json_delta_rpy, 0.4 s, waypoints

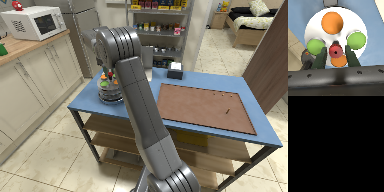R 492 487 175, 0 0 -100, 96 -27 0, 41. Base. Camera -90 34 616, 70 28 -66, 37 -93 0

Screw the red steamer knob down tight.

{"arm": {"position": {"x": 0.7, "y": -0.3, "z": 0.1}, "rotation": {"roll": 0.0, "pitch": 0.2, "yaw": 51.8}}, "base": {"forward": 0.0, "left": -0.1, "turn_left": 0.0}}
